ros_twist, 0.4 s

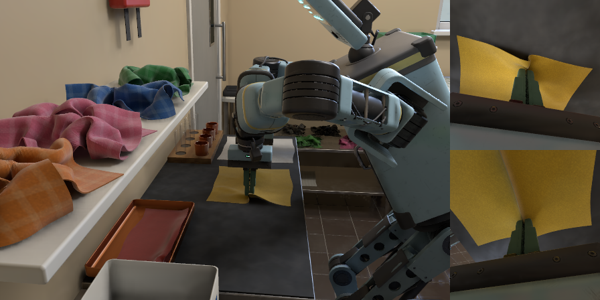R 413 43 24, 0 0 -100, 100 1 0, 2. L 410 225 24, 0 0 -100, 100 1 0, 2. Base. Camera 325 1212 498, 14 -93 -34, -99 -15 -1

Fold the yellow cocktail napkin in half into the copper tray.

right_twist: {linear: {x: -0.002, y: 0.000, z: 0.110}, angular: {x: 0.00, y: 0.00, z: 0.00}}
right_gripper: {position: 0.005}
left_twist: {linear: {x: 0.001, y: -0.001, z: 0.108}, angular: {x: 0.01, y: 0.01, z: 0.00}}
left_gripper: {position: 0.000}
cmd_vel: {linear: {x: 0.000, y: 0.000}, angular: {z: 0.000}}
